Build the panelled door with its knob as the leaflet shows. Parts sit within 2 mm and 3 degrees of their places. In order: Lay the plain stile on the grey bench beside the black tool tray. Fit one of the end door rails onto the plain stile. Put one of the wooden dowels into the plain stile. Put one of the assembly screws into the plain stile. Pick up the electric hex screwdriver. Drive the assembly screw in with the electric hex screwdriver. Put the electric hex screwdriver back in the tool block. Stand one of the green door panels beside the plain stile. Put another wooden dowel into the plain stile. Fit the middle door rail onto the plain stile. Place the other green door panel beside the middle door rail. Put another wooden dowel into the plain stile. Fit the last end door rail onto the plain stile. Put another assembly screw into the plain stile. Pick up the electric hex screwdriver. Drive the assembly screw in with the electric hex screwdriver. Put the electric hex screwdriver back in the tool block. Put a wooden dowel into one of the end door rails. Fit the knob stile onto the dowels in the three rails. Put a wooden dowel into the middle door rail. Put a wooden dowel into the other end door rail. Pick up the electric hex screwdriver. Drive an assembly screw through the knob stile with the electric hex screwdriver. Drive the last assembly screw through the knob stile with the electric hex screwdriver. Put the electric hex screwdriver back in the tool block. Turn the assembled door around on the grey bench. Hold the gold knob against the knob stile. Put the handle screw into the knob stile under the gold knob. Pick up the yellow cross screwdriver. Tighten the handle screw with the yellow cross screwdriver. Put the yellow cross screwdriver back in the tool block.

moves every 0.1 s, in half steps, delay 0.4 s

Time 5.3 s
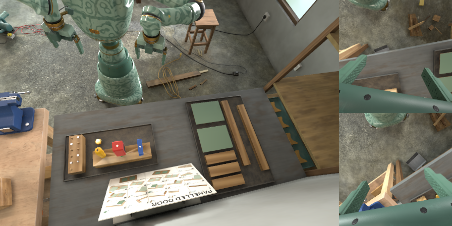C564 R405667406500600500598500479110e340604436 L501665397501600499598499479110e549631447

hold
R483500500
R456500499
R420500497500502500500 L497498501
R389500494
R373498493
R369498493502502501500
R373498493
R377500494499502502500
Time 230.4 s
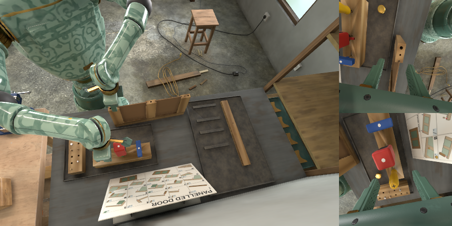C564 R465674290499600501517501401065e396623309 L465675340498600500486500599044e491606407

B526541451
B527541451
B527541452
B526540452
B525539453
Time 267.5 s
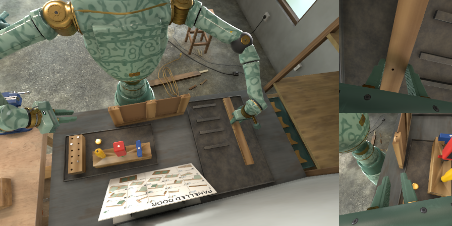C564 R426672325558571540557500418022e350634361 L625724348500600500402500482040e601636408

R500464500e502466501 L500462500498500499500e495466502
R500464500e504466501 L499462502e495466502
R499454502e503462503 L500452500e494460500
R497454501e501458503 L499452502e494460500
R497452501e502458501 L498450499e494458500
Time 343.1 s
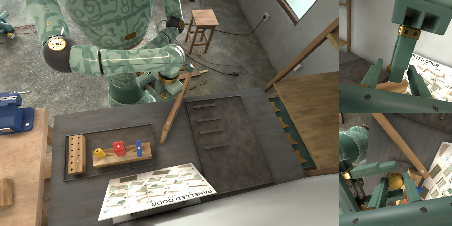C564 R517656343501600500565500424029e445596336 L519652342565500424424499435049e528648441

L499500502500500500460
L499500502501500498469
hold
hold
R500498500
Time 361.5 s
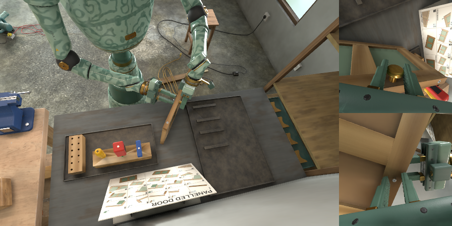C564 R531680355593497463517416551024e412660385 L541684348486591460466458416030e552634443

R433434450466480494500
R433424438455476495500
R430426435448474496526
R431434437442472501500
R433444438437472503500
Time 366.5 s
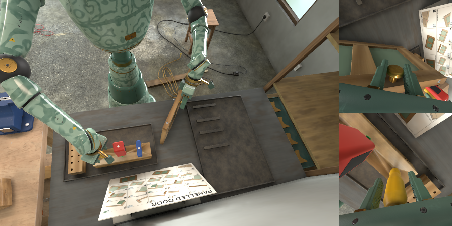C564 R451706293500600500465500406050e406609331 L541684348486591460466458416030e552634443

R500500500500500500490
R500500500500500500490
R500500500500500500490
hold
hold
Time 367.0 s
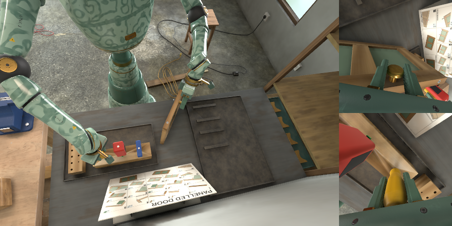C564 R451706293500600500465500406030e406609331 L541684348486591460466458416030e552634443

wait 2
R499478502
R499454502
R498434499
R499424504
R506424519504504495500
R513432541510508484500
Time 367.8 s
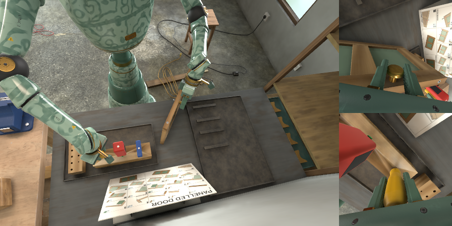C564 R451703293500600500465500406030e405608330 L541684348486591461466458416030e552634443

R525452577522514469500
R534470606531520456500
R540482619535524449500
R543484617535526449500
R544488609537526450500
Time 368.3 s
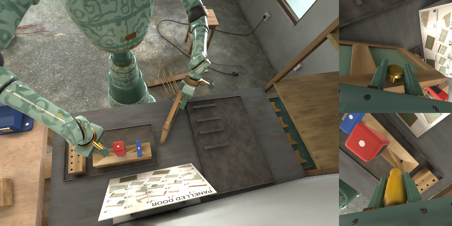C564 R453685299508600504462507408030e395598329 L541684348486591461466458416030e552634443

R544494603539528450500
R545498593539530450500
R545502586539532450500
R544506578538534452500
R545510569539536457500
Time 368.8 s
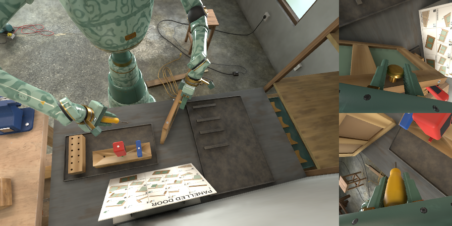C564 R464681328552581526456552426030e377601336 L541684348486591460466458416030e552634443

R547512559538540458500
R547512553538542460500
R546512548536546464500
R546510544536548466500
R548508538535550468500
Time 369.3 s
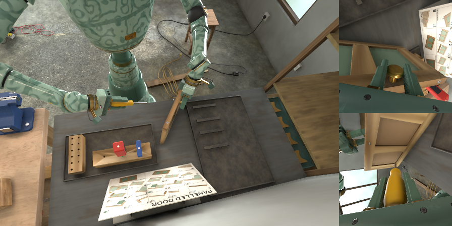C564 R476682349586542527469587463030e370616346 L541684348486591460466458416030e552634443

R549504537534552470500
R547498536532552475500
R542494532528550480500
R530494523522540487500
R517498517513526492500
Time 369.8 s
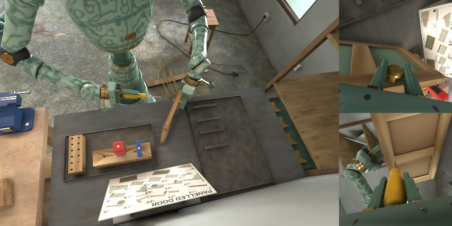C564 R489683360600507497493600501030e371645375 L540684348486591461466458416030e552634443

R507500509506514496500
hold
hold
hold
hold
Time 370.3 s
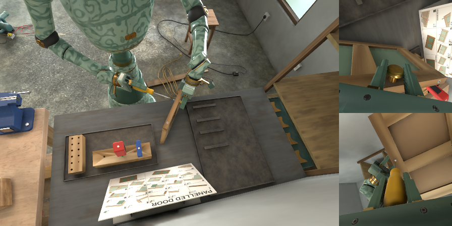C564 R498682367593497464511597519030e384658412 L541684348486591460466458416030e552634443

hold
R516494497502500505500
R530490494504500508500
R530490494
R521496495509500499500
R510498495544500484500
R507498498584500466500
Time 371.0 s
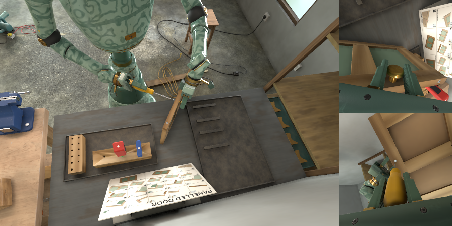C564 R499682367593498463510597520030e386658414 L540684348486591460466458416030e552634443

R507498498605498457500
R507498498609498456500
R507496498609498456500
R506496500610498454500e493498459
R504498499610498454500
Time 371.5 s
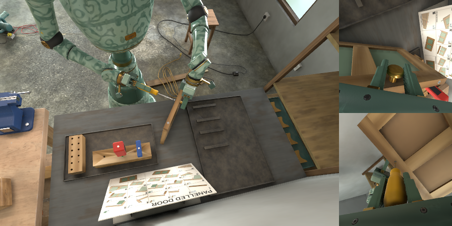C564 R503681366593501463519585549030e388659412 L542683348487591460466458416030e553634443

R504498499610498454500
R504496499609498456500
R504496499609498456500e494494445
R504496499610498454500
R504496499610498454500
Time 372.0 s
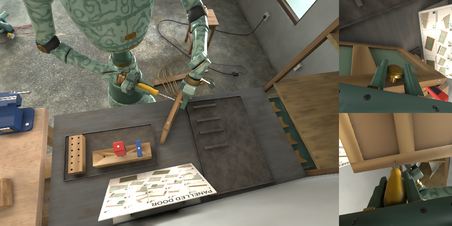C564 R503681366593501464536494593030e386659405 L541683348487591460466458416030e553634443

R504496499609498456500
R505496498609498456500
R504496499610498454500
R504496499610498454500
R505496498610498454500
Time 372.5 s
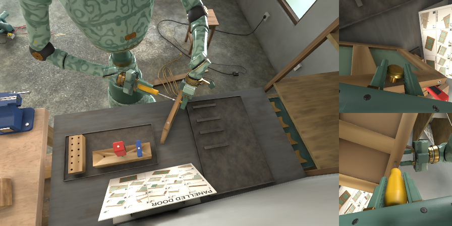C564 R503681366593500464515410540030e384657392 L541683348487591460466458416030e553634443

R505496498609498456500
R505496498609498456500
R504496499609498456500
R504496499610498454500
R504496499602498458500
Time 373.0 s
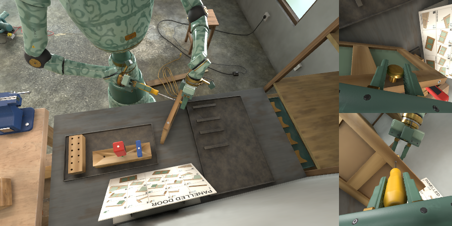C564 R503681366593499464478419445030e385654381 L541683348487591460465458416030e553634443

R504496499565498472500
hold
R506496500503498497500
hold
R504496501
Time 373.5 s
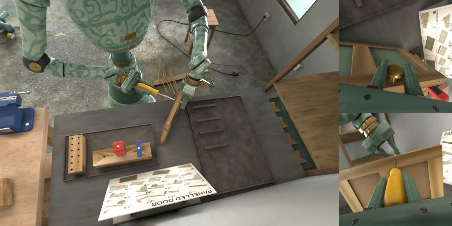C564 R503681365593500463463518409030e387652373 L541684348487591460465458416030e553634443

R497496503
R489496507493498502500
R489498507456498516500
R494498504415498531500
R497500501394498541500
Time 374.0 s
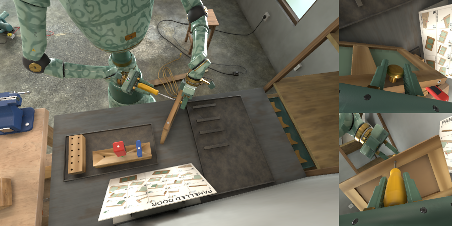C564 R503681365593500462463523410030e387652373 L541683348487591460465458416030e553634443

R498500499392500542500
R499498502392500542500
R499500502392502542500
R497500501392502542500
R498500499391502544500
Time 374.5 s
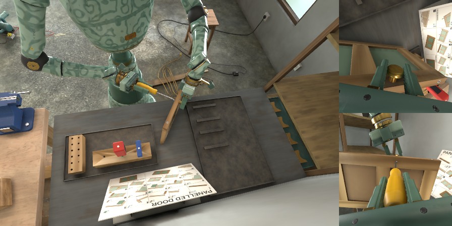C564 R502681366593499464467459415030e385652376 L541684348486591460466458416030e552634443

R498500499391500544500
R500500500391500544500
R500500500392500542500
R499500502392500542500
R497500501392500542500
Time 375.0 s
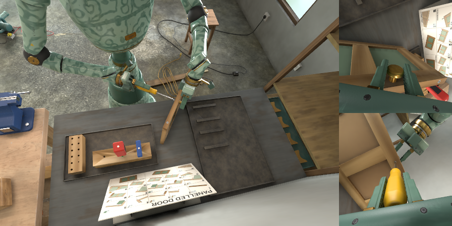C564 R502680366594500465497400493030e383655385 L541684348486591460466458416030e552634443

R498500499391502544500
R498500499391502544500
R500500500392500542500
R500498500393500543500
R498500499393500543500
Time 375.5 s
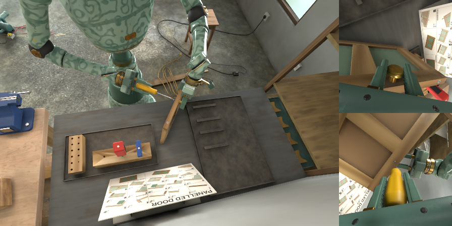C564 R501681366594500465529445578030e382657397 L541684348486591460466458416030e552634443

R497498501392500542500
R499498502392500542500
R500498500392500542500
R500498500399500540500
R500500500436500526500
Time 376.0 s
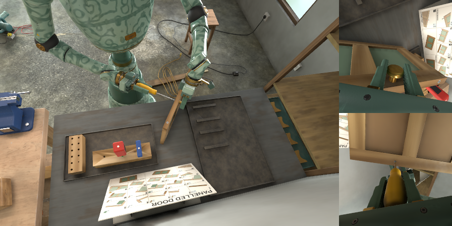C564 R501681366593502464531547582030e385658408 L541684348486591460466458416030e552634443

R499498502476500508500
hold
hold
R510500497
R517500493508500496500
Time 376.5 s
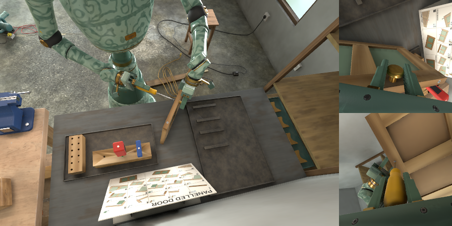C564 R501681366593501463507597522030e387658414 L541684348486591460466458416030e552634443

R515498495545500482500
R508498496584502466500
R505498498604502459500
R505498498609500456500
R506496496611500457500e495498462
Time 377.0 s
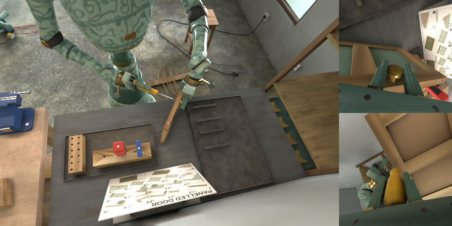C564 R503681366593501463510596527030e388659413 L542684348487591460466458416030e553634443

R506496496611500457500
R506498496612502455500
R505498498612502455500
R505496498609500456500
R506496496609500456500
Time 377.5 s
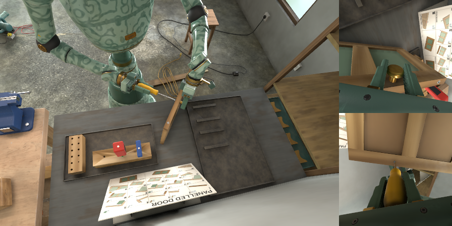C564 R503681366593502464534527590030e386659407 L542683348487591460466458416030e553634443

R506496496612502455500
R506496496612502455500
R506496496612502455500
R506496494610502454500
R506496494609502456500
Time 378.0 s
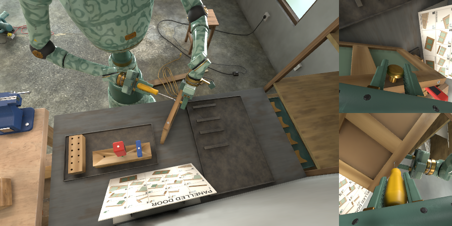C564 R503681366594501466524428565030e384657396 L542683348487591460466458416030e552633443

R506496494611500457500
R505496493612502455500
R506496494612502455500
R506498494609502456500
R506498494611502457500
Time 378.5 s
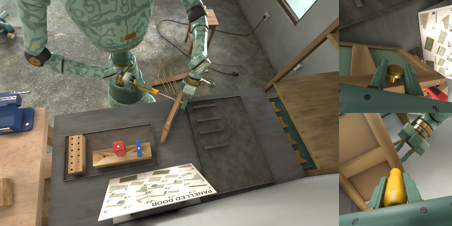C564 R503681366594500465489404473030e384655384 L542683348487591460466458416030e552633443

R505498493611502457500
R505498493604502459500
R506498494567502473500
hold
hold
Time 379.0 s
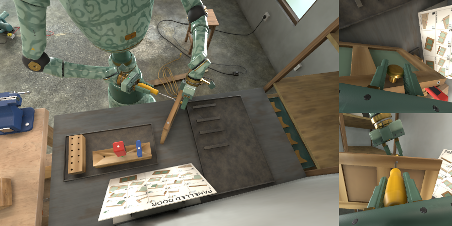C564 R503681366594499465465480408030e386652375 L542683348487591460466458416030e552633443

hold
R491500501
R483500505495502502500
R484500503458502517500
R493500502416502534500
R499498504396502541500
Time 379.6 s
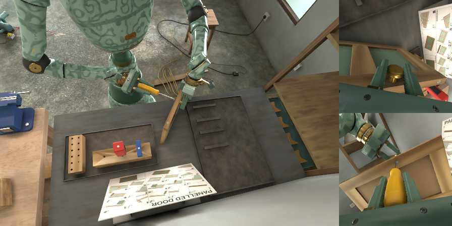C564 R504680365593499464465522409030e388651372 L541684348487591460466458416030e552634443

R499498502392502542500
R499500502392500542500
R499500502391500544500
R499500502391500544500
R499500502392500542500
